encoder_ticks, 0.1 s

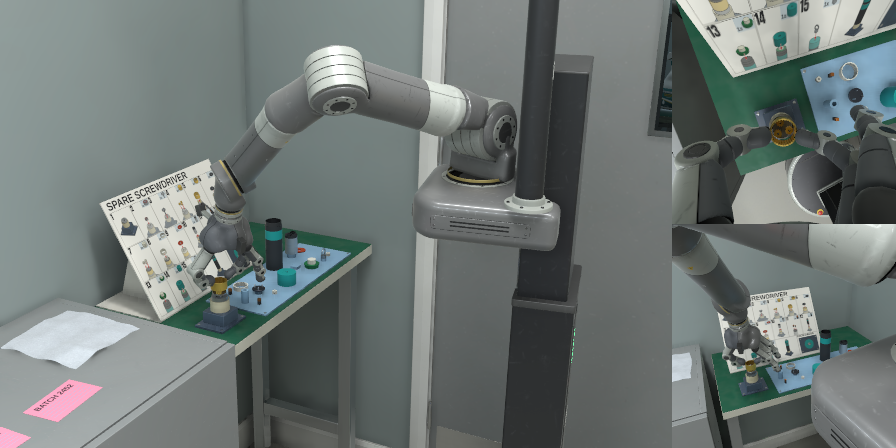R joints -60 66 -54 109 64 37 75, 612 89 101, 25 -20 -95, -51 -86 5, 29, tips 0 -28 158, 30 95 176, 0 24 161, -30 94 176. Torso joints 851. Base. Camera -199 1776 899, 29 -90 -34, -95 -30 0
1370,2802,1431,3293,2779,2468,2898,29,0,-28,158,30,95,176,0,24,161,-30,94,176,851,0,0,2048

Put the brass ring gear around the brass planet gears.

1372,2804,1435,3292,2784,2465,2896,14,0,-22,156,30,95,176,0,15,157,-30,94,176,851,0,0,2048
